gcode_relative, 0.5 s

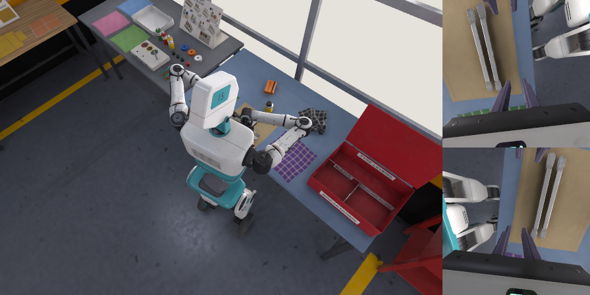R 284 -27 54, 0 -1 -100, 97 -23 0, 29. L 326 148 53, -1 0 -100, -97 23 1, 30. Base. Camera -461 -442 1489, 37 32 -87, 53 -84 -8

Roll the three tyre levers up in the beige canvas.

T1 G91 G1 X-0.5 Y0.4 Z-19.6
T2 G91 G1 X0.4 Y-0.6 Z-19.1 A0.2 B-0.4 C0.0 S30.4
